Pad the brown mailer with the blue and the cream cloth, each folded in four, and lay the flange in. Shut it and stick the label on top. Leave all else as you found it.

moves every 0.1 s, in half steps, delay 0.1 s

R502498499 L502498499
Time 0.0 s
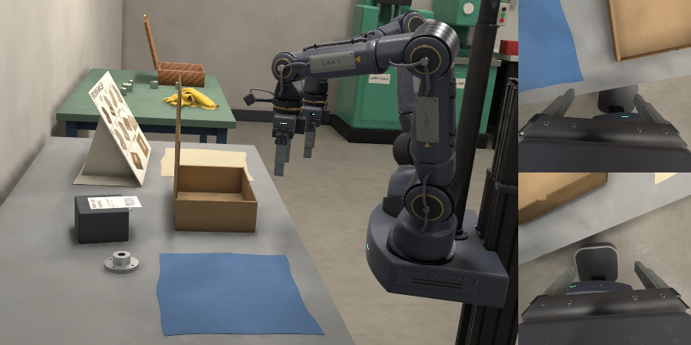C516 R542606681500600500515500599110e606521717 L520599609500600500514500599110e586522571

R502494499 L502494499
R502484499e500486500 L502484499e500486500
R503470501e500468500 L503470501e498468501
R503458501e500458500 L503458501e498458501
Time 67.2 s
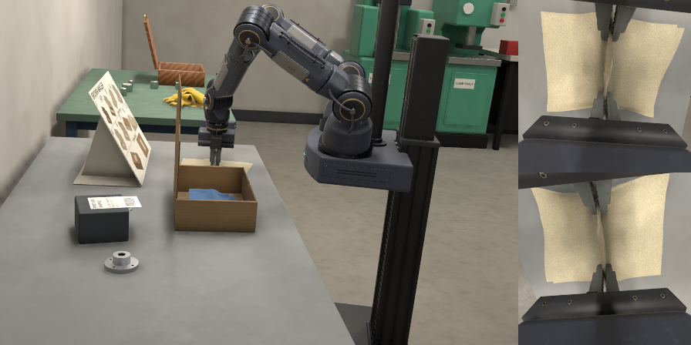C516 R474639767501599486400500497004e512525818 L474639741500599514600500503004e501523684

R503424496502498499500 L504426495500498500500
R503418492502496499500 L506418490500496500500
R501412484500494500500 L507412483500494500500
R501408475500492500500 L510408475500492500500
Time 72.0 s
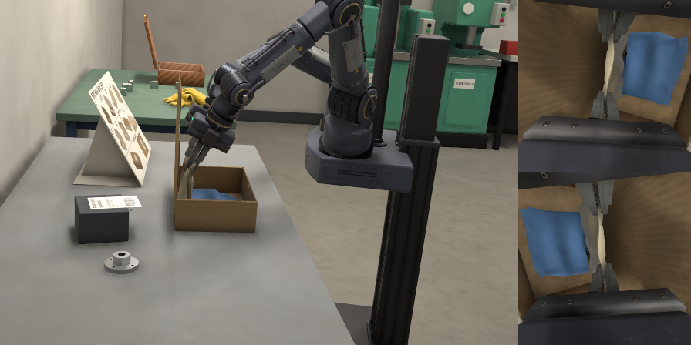C516 R463614663461590481410458487004e522542742 L466614638457590508590541513004e547507645

R549546509500500487500 L548546507502500486500
R549544509502500486500e489512505 L549546509502500486500
R551544508502500486500 L552546509502500486500
R552544509502500486500 L552542509502500486500
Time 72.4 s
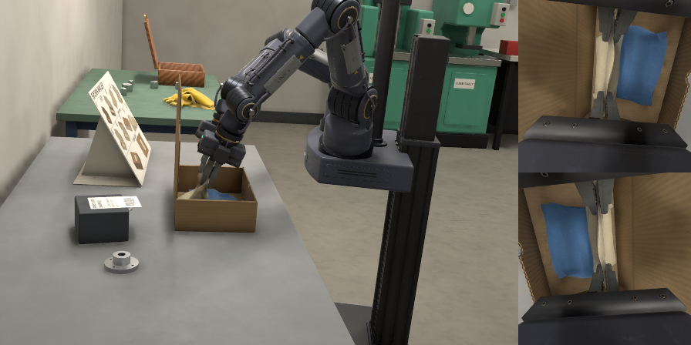C516 R473625665470594482406467487004e520543744 L476625640467594509594532513004e545509643

R552542509502500486500 L551540508503500487500
R547536508501500488500 L547536508501500488500
R541530506502500490500 L541530506500500491500
R530522507 L530520505501500493500
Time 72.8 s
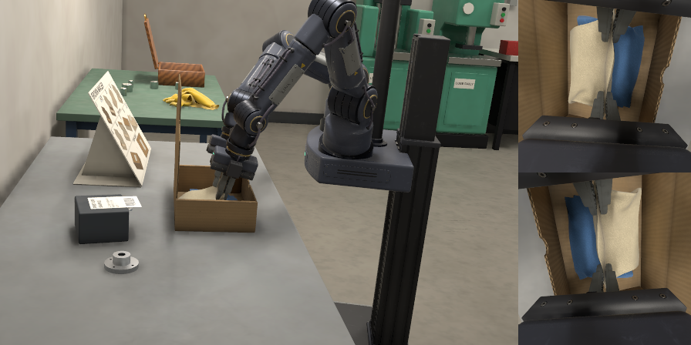C516 R483634666479596483404476487004e519544744 L486633641475596511596523514004e543511642

R521514505501498497500 L520512503
hold
R504500503499500498500 L505500502
hold
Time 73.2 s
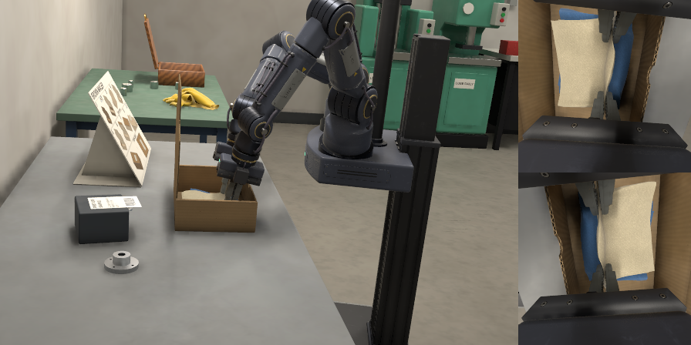C516 R486636667481597483403479486004e519544744 L490636641478597511597521514004e543512641

hold
R503498501
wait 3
R503498501501500502529 L501498502500500500529
hold
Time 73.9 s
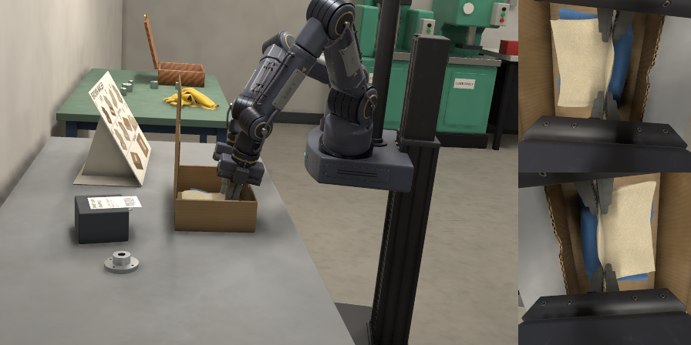C516 R486636667481597483403479486004e519544744 L490636641478597511597521514004e543512641

R501498502500500500500
hold
hold
R504498503
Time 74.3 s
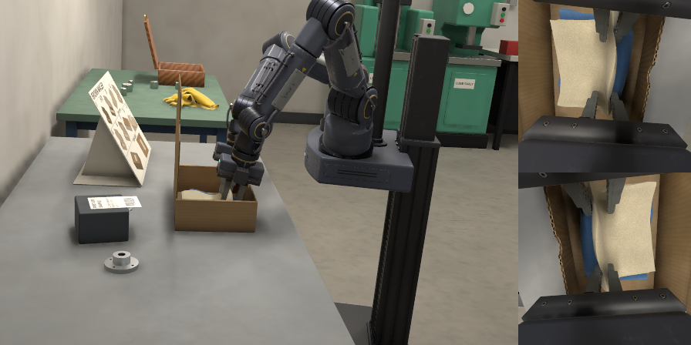C516 R486636667481597483403479486025e519545744 L490636641478597511597521514033e543512641

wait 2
L503498501
hold
R504496500499500498500 L504498503499500498500
R507494501500500496500 L506496504500502496500
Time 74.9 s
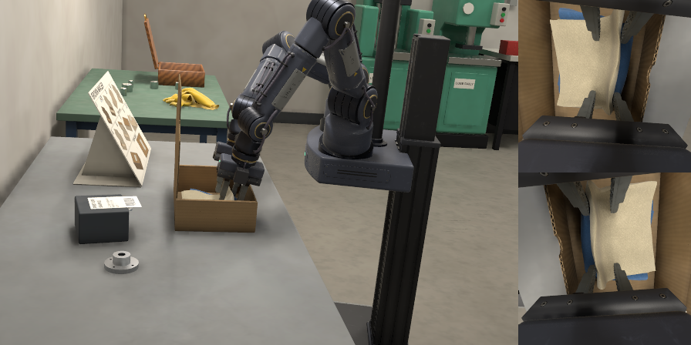C516 R486636667481597483403479486033e519544744 L490636641478597511597521514033e542512642

R508492503501500493500 L508492503501502493500
R511486503502500490500 L510486502501500488500
R513476503502500486500 L513478503502500486500
R513460503503502483500 L513462503501500484500
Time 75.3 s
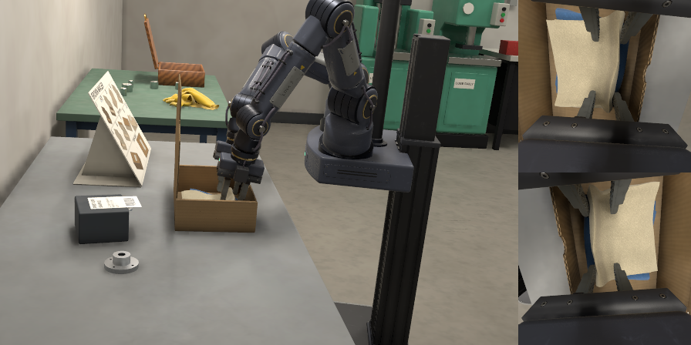C516 R488634667488598484402485486033e518545745 L491634642485598512598514514033e542510644

R511446503503500483500 L510446502501500484500
R507432514502500486500 L505436502502500486500
R503424528501500488500 L501434502501500488500
R498422548501500493500 L499444503501500493500
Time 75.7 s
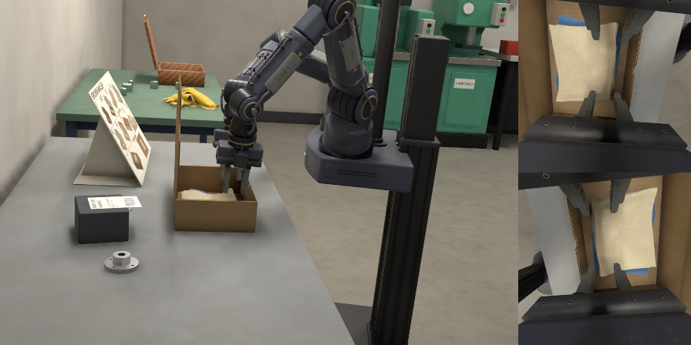C516 R489622669499599486401497486033e517540749 L493623642496599513599503514033e545504649

R496426567 L498454501
R499442577 L500474500
R501456576
R501472558
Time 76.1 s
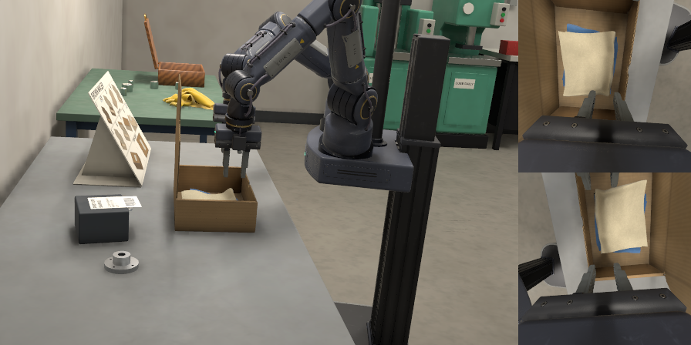C516 R488608683501599486401499486033e515527763 L492615642498599513599501514033e547502651

R500482540
R503492519 L503498501
R502496508
hold
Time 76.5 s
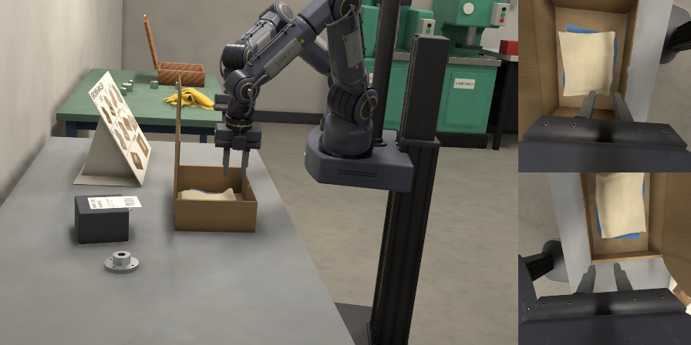C516 R488605690501599486401499486033e515524768 L492615642498599514599500514033e547502651

hold
B501501501
B505507506
L501498502 B512518517
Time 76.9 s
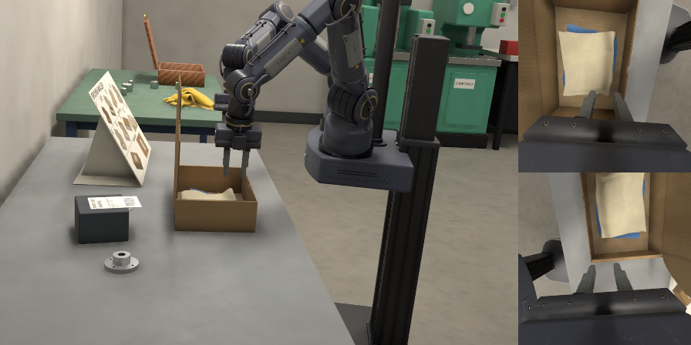C516 R488605689501599486401499486033e514524766 L492615641497599513599501514033e547502650

B521530529
B528540538
B532546544
B532549546
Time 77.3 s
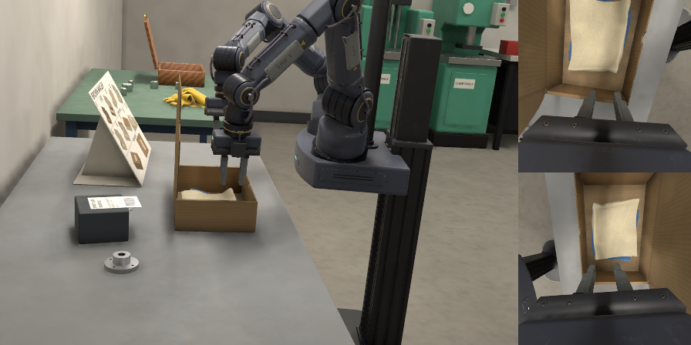C516 R482605663503599486403499475033e500524743 L491615616496599513597500525033e545502631

B530546543
R505498502500500500500 B526538536
B520529528
R501496506 B512517517
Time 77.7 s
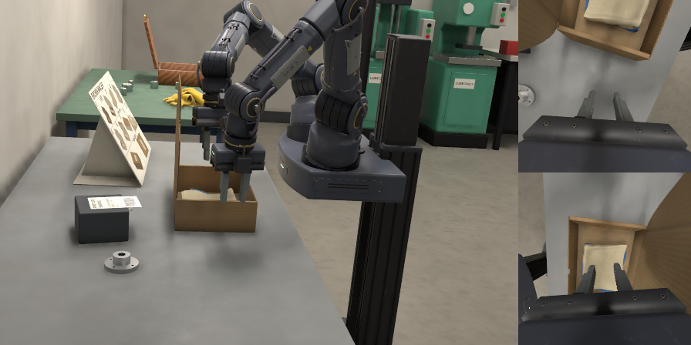C516 R479605635504599487406500465033e488524718 L494615589495599513594500535033e546502611

hold
hold
hold
hold
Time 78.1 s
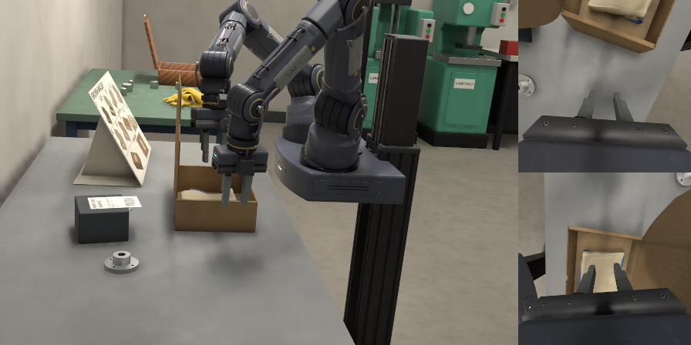C516 R479605634504599487407499464033e487524716 L494615588494599512593501536033e546502610

hold
hold
hold
L493498499501490502537
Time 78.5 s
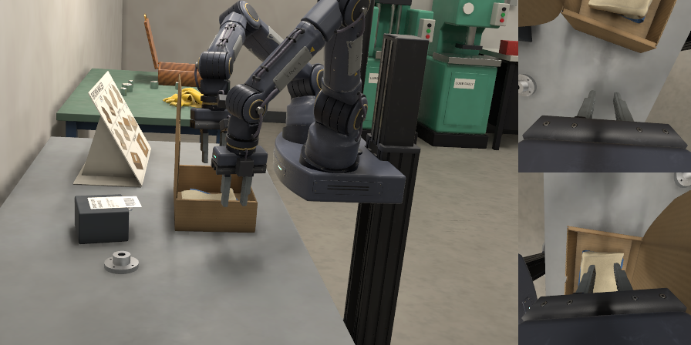C516 R479605633505599487407500464033e487524715 L494615587495599513593500536033e546502609

L480500492501478502500
L465502484500462504500
L448502477501446506500
L434502471502430508500
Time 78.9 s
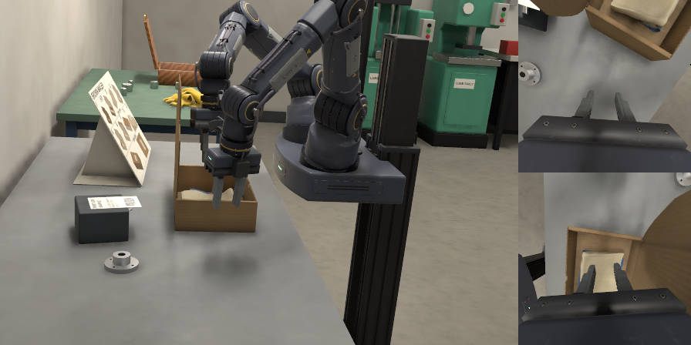C516 R479605633505599487407500464033e487524715 L487616584489599511580502560053e542504607

L425502464502420508500
L423504463502416508500
L420504462503412510500
L422502461501414511500
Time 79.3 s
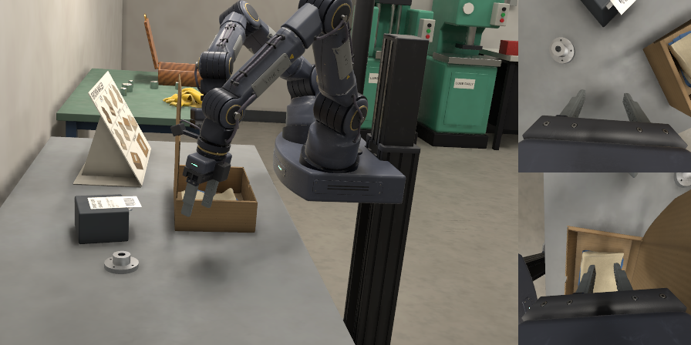C516 R479605633505599487407500464033e487524715 L470617575478598503530504595070e533508606

L424502460500414509500
L425502462500414509500
L427502463503416510500
L435502466502424508500
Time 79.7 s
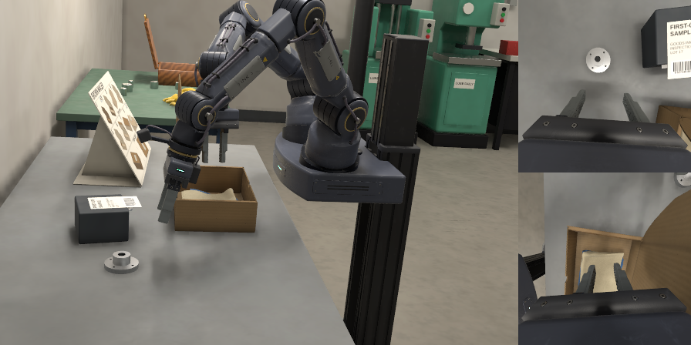C516 R479605633505599487407500464033e487524715 L453618566475596489467503595070e518513610

L449502470501438506500
L460500480499452507500
L476498488500470504500
L491498496499486503500
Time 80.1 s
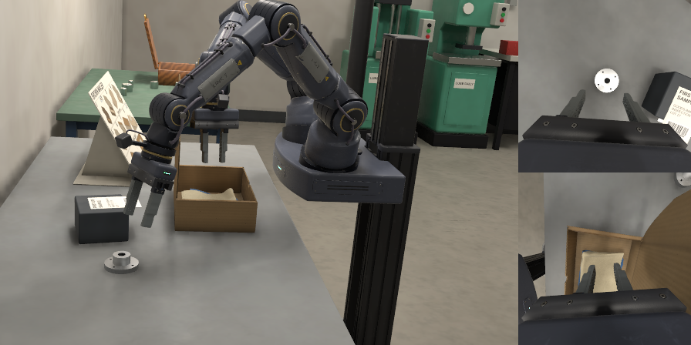C516 R479605633505599487407500464033e487524715 L444619561477595481436500577070e508518613

hold
L502498504500500500500
hold
hold
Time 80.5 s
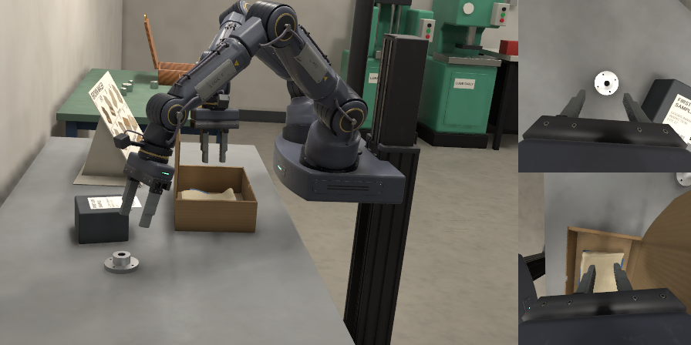C516 R479605633505599487407500464033e487524715 L444619561477595480435500576070e508518614

L498510501
L495524498
L487542497
L485554497
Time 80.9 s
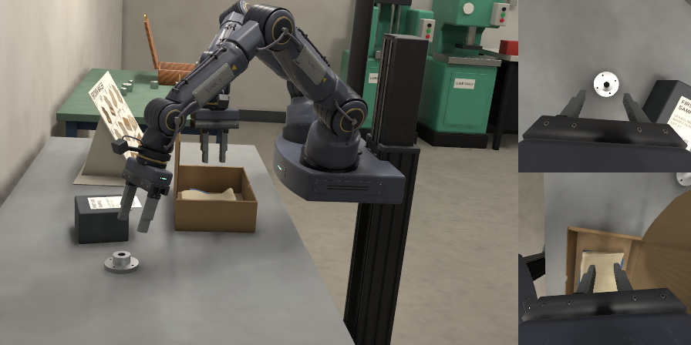C516 R479605633505599487407500464033e487524715 L442624560477595480435500576070e505522612

L484560495
L485554492
L488546495
L493534495
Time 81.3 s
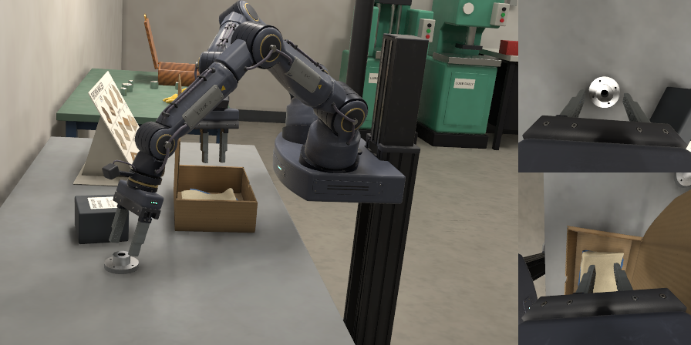C516 R479605633505599487407500464033e487524715 L439636558477595480435500576070e500531609

L494522496
L497514499
L500506500
hold
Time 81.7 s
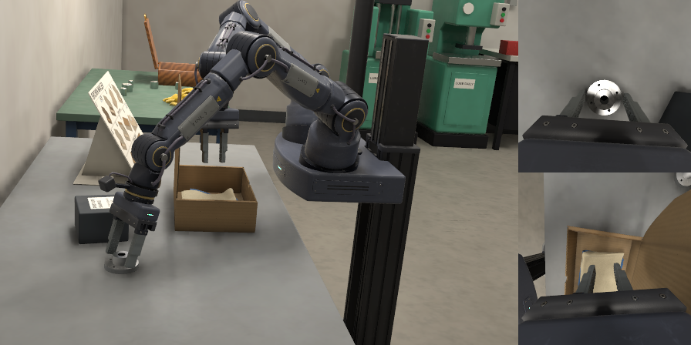C516 R479605633505599487407500464033e487524715 L438641558477595480435500576070e499535608

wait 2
L502496504500500500460
L502496504500500500460
L501496502498500501460
L503498501498500501460
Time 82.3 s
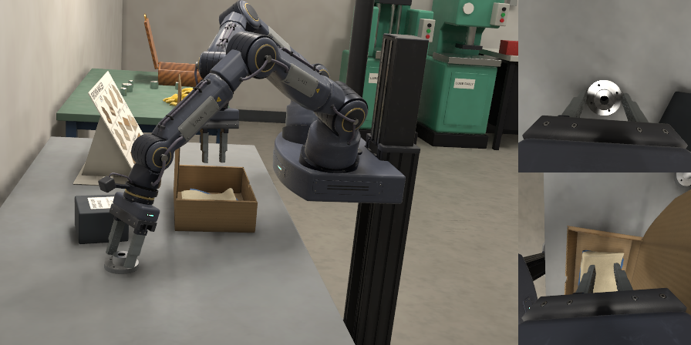C516 R479605633505599487407500464033e487524715 L438640558477595480435500576052e499535609

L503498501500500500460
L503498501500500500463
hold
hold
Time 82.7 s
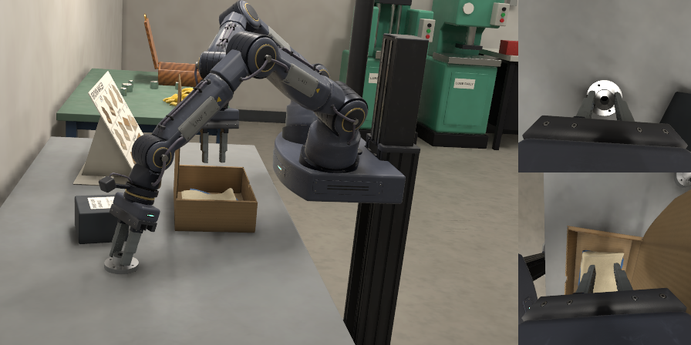C516 R479605633505599487407500464033e487524715 L438640558477595480435500576035e499535609

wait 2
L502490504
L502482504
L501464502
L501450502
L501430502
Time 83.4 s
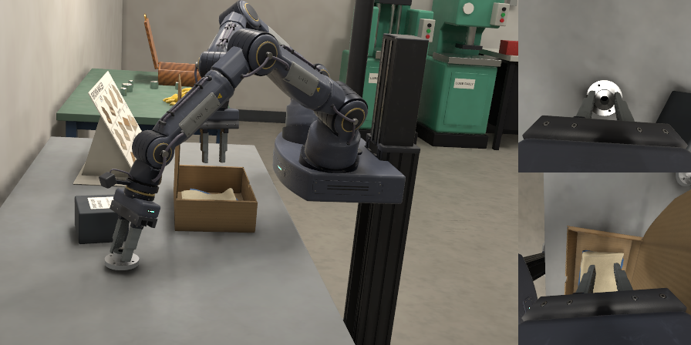C516 R479605633505599487407500464033e487524715 L438636558477595480435500576035e500531610

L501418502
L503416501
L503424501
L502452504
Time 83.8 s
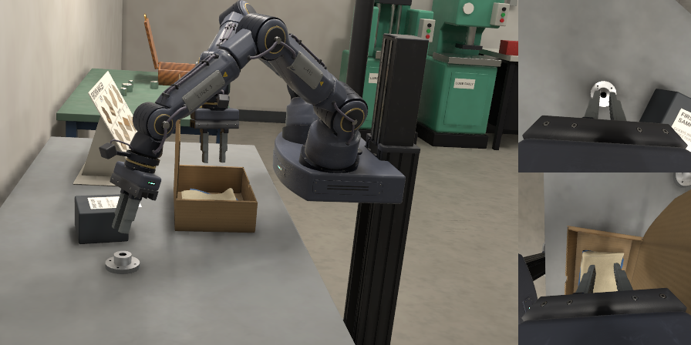C516 R479605633505599487407500464033e487524715 L438619558476595480435500576002e505522612

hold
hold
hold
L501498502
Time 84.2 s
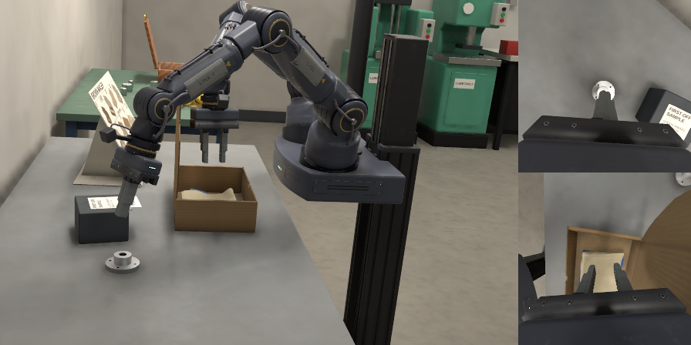C516 R479605633505599487407500464033e487524715 L438616558477595480435500576000e505521613

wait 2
L502498504500500500540
L502498504500500500540
L501496502500500500540
L503496501500500500540
L503498501500500500540
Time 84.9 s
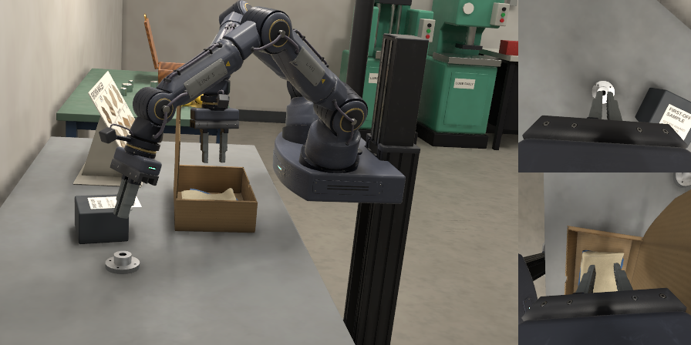C516 R479605633505599487407500464033e487524715 L438616558477595480435500576022e505521613

L502498504500500500540
L502498504500500500526
hold
hold
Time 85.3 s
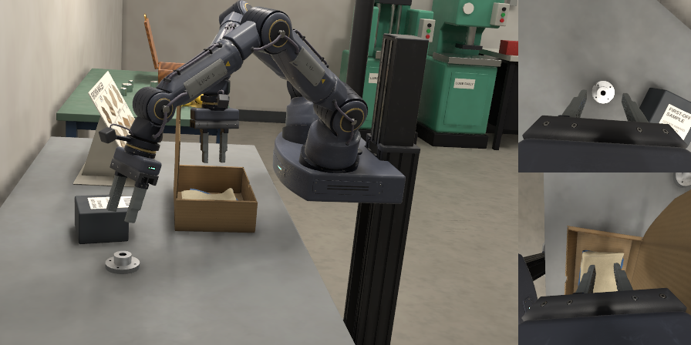C516 R479605633505599487407500464033e487524715 L438616558477595480435500576070e505521613

hold
L501500502
L504504503
L505510504
L505516506
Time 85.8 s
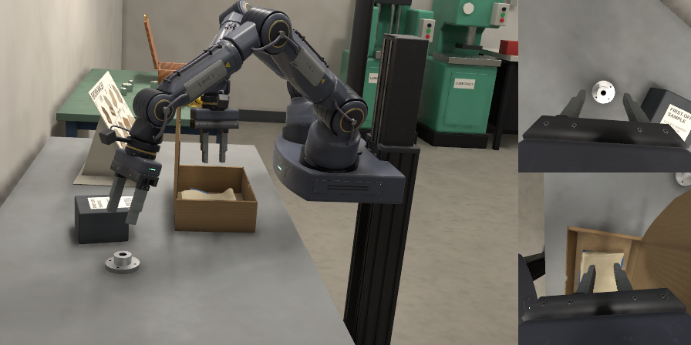C516 R479605633505599487407500464033e487524715 L438617558477595480435500576070e505522613

L505522506
L507526505
L507528505
L508528507
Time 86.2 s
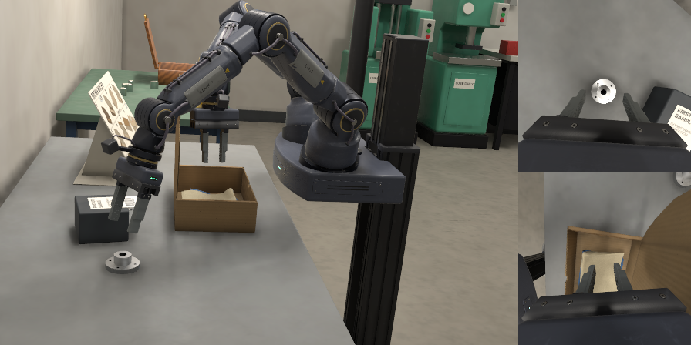C516 R479605633505599487407500464033e487524715 L439623559477595480435500576070e504523612

L508528507
L506528508
L505528504
L501532502
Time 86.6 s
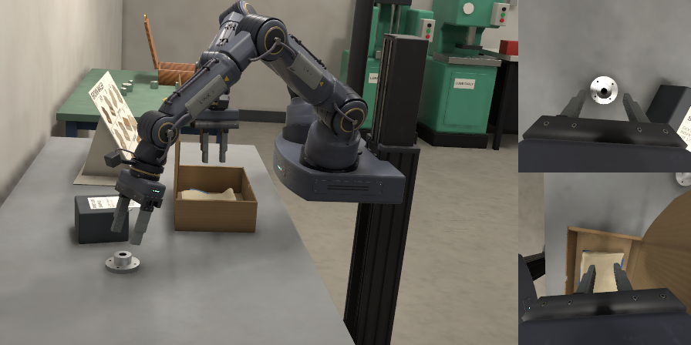C516 R479605633505599487407500464033e487524715 L440630560477595480435500576070e503526611

L496538497
L493540495
L493536495
L495524496
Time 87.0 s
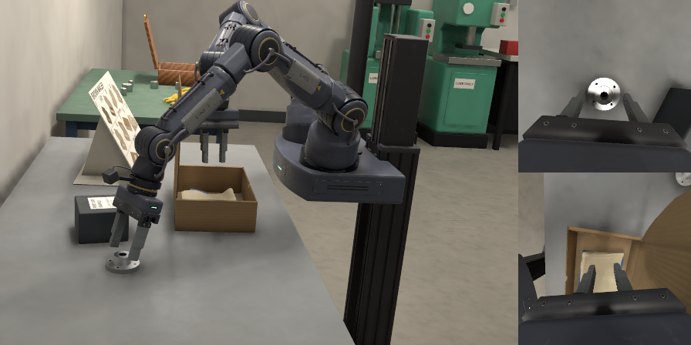C516 R479605633505599487407500464033e487524715 L439638558477595480435500576070e500533609

L499512498
hold
L501498502
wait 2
L501498502500500500460
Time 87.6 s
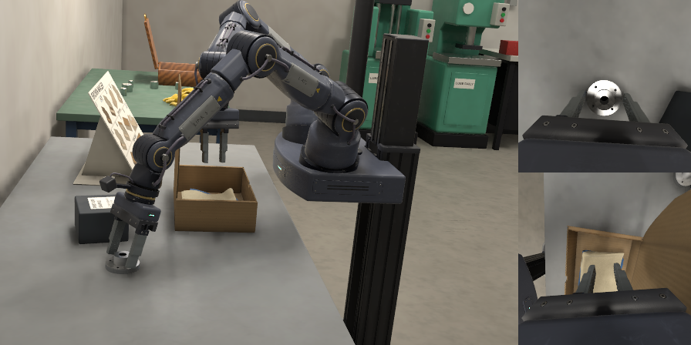C516 R479605633505599487407500464033e487524715 L438640558477595480435500576070e499534609

L502498504500500500460
L502496504500500500460
L501496502
hold
L503498501500500500460
L504498503498500501460
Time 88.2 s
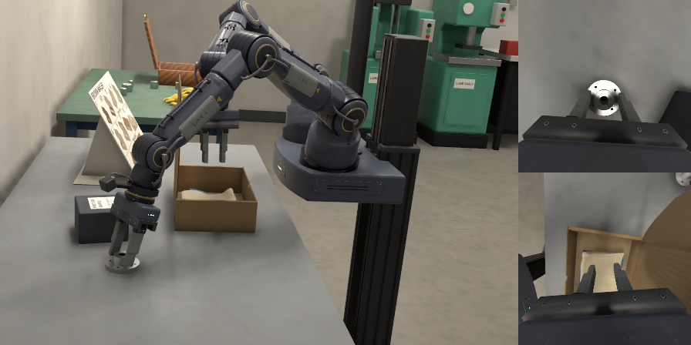C516 R479605633505599487407500464033e487524715 L438640558477595480435500576036e499534608

L502498504498500501490
L501498502500500500490
L501498502500500500490
hold
